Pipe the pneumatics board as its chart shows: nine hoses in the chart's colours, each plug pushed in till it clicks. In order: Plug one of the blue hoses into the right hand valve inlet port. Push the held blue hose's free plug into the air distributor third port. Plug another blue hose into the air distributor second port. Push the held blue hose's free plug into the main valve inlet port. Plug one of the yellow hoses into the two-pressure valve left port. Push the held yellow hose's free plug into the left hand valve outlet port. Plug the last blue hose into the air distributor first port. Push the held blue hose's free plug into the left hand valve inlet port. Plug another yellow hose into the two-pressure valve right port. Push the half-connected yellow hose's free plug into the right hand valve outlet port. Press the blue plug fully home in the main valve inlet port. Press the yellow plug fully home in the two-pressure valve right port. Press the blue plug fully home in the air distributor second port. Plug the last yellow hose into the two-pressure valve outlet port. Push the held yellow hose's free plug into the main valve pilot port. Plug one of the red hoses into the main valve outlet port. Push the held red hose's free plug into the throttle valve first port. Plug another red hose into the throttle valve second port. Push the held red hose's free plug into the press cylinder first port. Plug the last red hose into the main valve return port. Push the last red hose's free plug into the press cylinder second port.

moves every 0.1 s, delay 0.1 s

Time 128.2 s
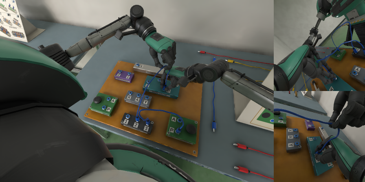C556 R524612331478598496448492585007t517534624i525554626m506558625r490543556l478542551e596560243 L522584331529588462447548570010t517471607i518437608m507455570r490460562l478460556e428563326 E535552

Rt499494500i500508500m500505500r500499501l500499501 Lt500504499
Rt499490500i500512499m500509500r500499502 Lt500502499i500498500r500499501
R500500500t499493500i499515499r500498506l501498505 L500500499l500499501
Ri499509500r500499504l501499504
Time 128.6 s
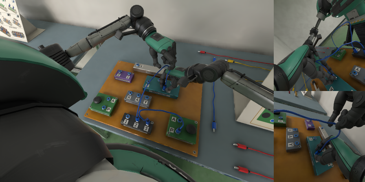C556 R524612331478598496448492585019t516528624i525561625m506563625r490542557l478541552e596560243 L522584331529588462447548570024t517480607i516426608m507456574r491461565l479462558e427563326 E535552

Ri499503500m500502500r500499507l501498504 L500500500r499499501
Rl501498503
Ri500499500r500499504l500499503
Rl500500502
